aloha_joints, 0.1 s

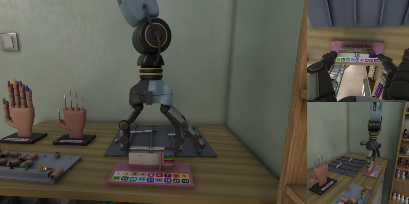R joints 46 39 -16 120 25 23 23, 335 -480 81, -1 -1 -100, -26 -97 1, 122, tips 0 -74 178, 30 126 156, 0 71 180, -30 126 155. Torso joints 541. Base. Camera -134 -397 284, 97 -18 -18, -18 -98 0
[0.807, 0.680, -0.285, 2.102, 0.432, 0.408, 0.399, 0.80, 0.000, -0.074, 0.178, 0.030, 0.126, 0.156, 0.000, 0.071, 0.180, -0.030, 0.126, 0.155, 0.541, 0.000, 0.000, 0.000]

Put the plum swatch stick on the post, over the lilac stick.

[0.817, 0.696, -0.274, 2.100, 0.440, 0.393, 0.393, 0.71, 0.000, -0.071, 0.178, 0.030, 0.126, 0.156, 0.000, 0.067, 0.180, -0.030, 0.126, 0.155, 0.541, 0.000, 0.000, 0.000]
